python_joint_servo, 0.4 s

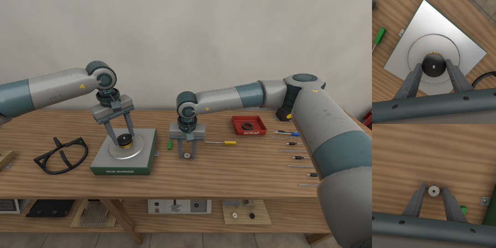R joints 90 34 -98 114 -94 83 -82, 539 -131 14, 0 0 -100, 31 95 0, 42. L joints 93 28 -88 96 -87 93 -82, 623 111 103, 0 0 -100, -50 87 0, 58. Torso joints 692. Base. Head -15 40. Camera 139 -22 546, 74 -19 -65, -25 -97 0
right.servo_j([1.567, 0.597, -1.711, 1.987, -1.637, 1.442, -1.437])
right.gripper.move(0.042)
left.servo_j([1.621, 0.486, -1.542, 1.676, -1.525, 1.621, -1.426])
left.gripper.move(0.058)
torso.move(0.692)
base.move(0.000, 0.000, 0.000)
head.move(-0.255, 0.701)

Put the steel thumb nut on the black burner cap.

left.servo_j([1.613, 0.487, -1.546, 1.678, -1.534, 1.614, -1.425])
left.gripper.move(0.049)
head.move(-0.254, 0.701)
